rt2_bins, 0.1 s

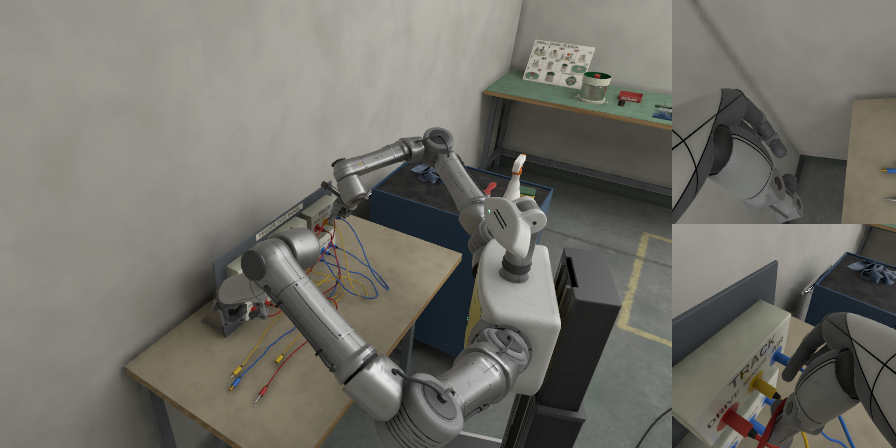R 609 -410 228, 43 2 -90, -12 -99 -8, 12, tips 16 30 122, 18 70 123, 7 47 80, -10 43 71. L 602 348 463, 5 -17 -98, -96 -29 0, 10, tips 17 -32 122, 18 -70 124, 7 -47 80, -11 -43 71. Base. Camera 245 1028 1171, 20 -81 -54, -97 -24 1

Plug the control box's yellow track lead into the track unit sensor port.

0 128 144 128 128 127 138 227 128 128 128 128 128 128 128 128 128 128 128 128 128 128 128 128 128 128 230 128 128 128 128 128 128 128 128 128 128 128 128 128 128 128
